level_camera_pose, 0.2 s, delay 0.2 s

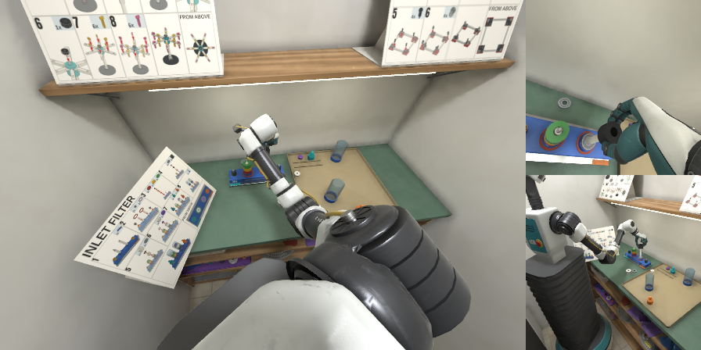R 10 540 593, 1 100 0, 17 0 99, 32, tips 15 23 124, 24 70 125, 7 71 125, -10 43 56, -22 41 51. Base. Head -38 50. Camera 720, 0 77 64, 100 0 0
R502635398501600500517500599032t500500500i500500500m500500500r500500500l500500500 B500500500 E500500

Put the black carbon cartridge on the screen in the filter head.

R502642398501600499517500599017t501512498i499495499m500493498l501499501
